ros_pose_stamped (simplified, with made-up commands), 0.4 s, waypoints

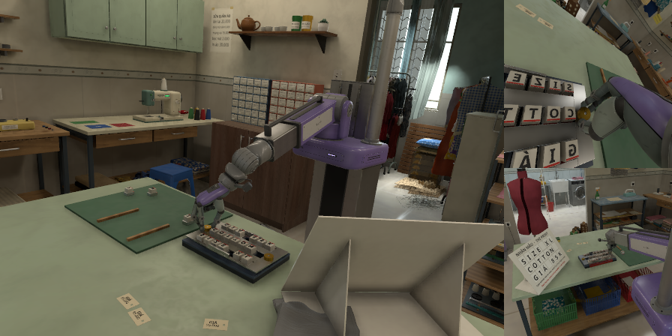R 744 80 47, -1 -1 -100, 90 -43 0, 21, tips 13 29 122, 24 65 123, 6 65 122, -8 28 67, -17 31 58. Base. Camera 1354 862 518, -68 -68 -27, -72 69 8
pose: {position: {x: 0.7441, y: 0.0802, z: 0.0470}, orientation: {x: 0.847, y: 0.532, z: -0.005, w: 0.001}}
gripper: {position: 0.0210}
thumb: {thumb_x: 0.0131, thumb_y: 0.0287, thumb_z: 0.1217}
index: {index_x: 0.0244, index_y: 0.0649, index_z: 0.1232}
middle: {middle_x: 0.0059, middle_y: 0.0646, middle_z: 0.1222}
ring: {ring_x: -0.0081, ring_y: 0.0283, ring_z: 0.0672}
little: {little_x: -0.0172, little_y: 0.0310, little_z: 0.0577}
base: {forward: 0.0000, left: 0.0000, turn_left: 0.000}

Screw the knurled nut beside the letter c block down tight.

pose: {position: {x: 0.7439, y: 0.0798, z: 0.0471}, orientation: {x: 0.616, y: 0.788, z: 0.001, w: -0.001}}
gripper: {position: 0.0323}
thumb: {thumb_x: 0.0122, thumb_y: 0.0227, thumb_z: 0.1217}
index: {index_x: 0.0242, index_y: 0.0691, index_z: 0.1233}
middle: {middle_x: 0.0059, middle_y: 0.0702, middle_z: 0.1222}
ring: {ring_x: -0.0082, ring_y: 0.0287, ring_z: 0.0676}
little: {little_x: -0.0170, little_y: 0.0311, little_z: 0.0576}
